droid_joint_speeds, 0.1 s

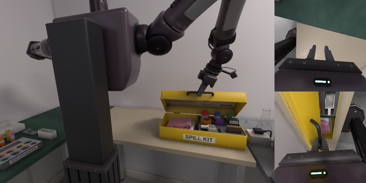R joints 44 136 -72 135 -34 28 17, 266 -400 261, 28 35 -89, -96 8 -27, 10. L joints 99 70 -123 123 -68 -11 54, 349 290 133, 0 1 -100, 100 6 0, 30. Torso joints 818. Base. Camera -511 -298 450, 94 27 -22, 27 -96 -5

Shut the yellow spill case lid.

[-0.01, 0.08, -0.41, 0.06, 0.22, -0.12, -0.34, 0.94, 0.00, 0.00, 0.00, 0.00, 0.00, 0.00, 0.00, 0.73, 0.000, 0.000, 0.000, 0.00]
